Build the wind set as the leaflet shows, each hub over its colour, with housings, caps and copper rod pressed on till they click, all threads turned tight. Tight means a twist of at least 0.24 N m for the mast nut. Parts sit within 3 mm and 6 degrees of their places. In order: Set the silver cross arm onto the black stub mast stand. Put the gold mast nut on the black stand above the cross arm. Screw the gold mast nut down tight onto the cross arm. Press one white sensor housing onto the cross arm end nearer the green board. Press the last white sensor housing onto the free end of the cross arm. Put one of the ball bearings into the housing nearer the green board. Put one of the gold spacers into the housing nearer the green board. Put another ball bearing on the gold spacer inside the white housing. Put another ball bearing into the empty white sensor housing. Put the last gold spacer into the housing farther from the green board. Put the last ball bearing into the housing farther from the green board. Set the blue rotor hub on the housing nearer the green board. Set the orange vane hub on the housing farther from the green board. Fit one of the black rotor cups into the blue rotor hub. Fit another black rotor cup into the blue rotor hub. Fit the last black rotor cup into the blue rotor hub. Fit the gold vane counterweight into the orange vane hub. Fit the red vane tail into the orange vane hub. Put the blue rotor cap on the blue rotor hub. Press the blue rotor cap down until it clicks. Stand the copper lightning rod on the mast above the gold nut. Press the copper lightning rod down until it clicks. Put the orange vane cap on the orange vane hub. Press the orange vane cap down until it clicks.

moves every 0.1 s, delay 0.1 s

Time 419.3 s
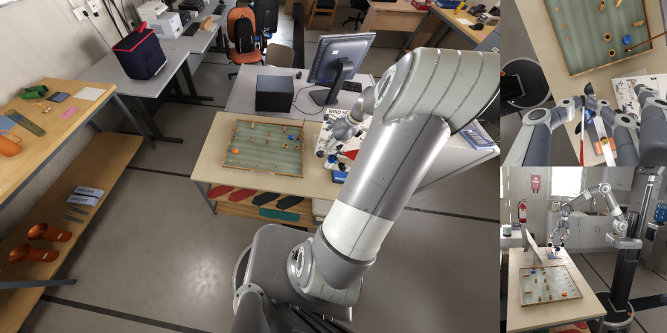C557 R596657386486598513550495586003t500485675i530597676m500512677r470595676e563534307

R498501503 B511500483
R501501502 B521500466
B528499451
R503500500 B535498440
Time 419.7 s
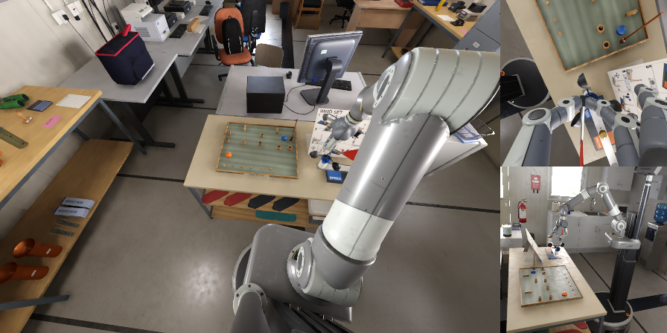C557 R596657386487598513550495586003t500485675i530597676m500512677r470595676e561534305

B539498434
R501500500 B540498433
B539498434
B536498438
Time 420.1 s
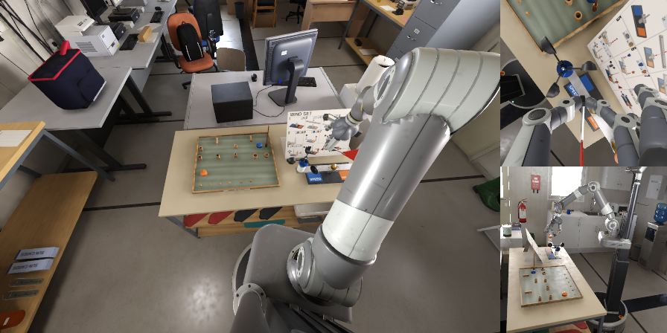C557 R596657386487598513550495586003t500485675i530597676m500512677r470595676e561534304

B531499447
B523499460
R498499499 B514500475
R498499499 B506500491
